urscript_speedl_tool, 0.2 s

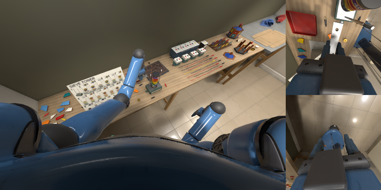R 429 741 200, 0 100 0, 73 0 -68, 69. L -25 635 521, 0 100 0, 43 0 -90, 23. Base. Camera 840, 0 88 48, 100 0 0

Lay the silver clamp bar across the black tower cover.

speedl(in_tool([0.000, 0.000, 0.000, 0.00, 0.00, 0.00]), a=5) # right
rq_move(69) # right
speedl(in_tool([0.231, -0.048, -0.163, 0.00, -0.01, -0.08]), a=5) # left
rq_move(254) # left
set_base([0.000, 0.000, 0.00])
